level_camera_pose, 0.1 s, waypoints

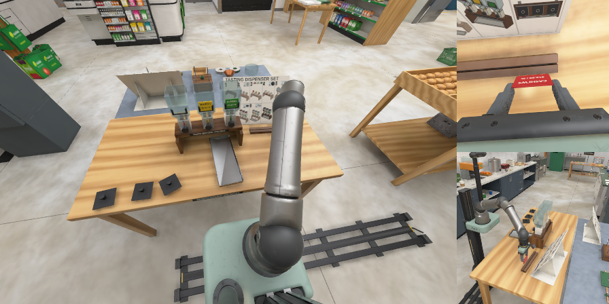R 335 640 721, 0 100 6, 100 0 8, 63. Base. Camera 740, 0 80 60, 100 0 0
R584660430500600506600500508063 B500500500

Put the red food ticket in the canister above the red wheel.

R564642413500600506600500509053
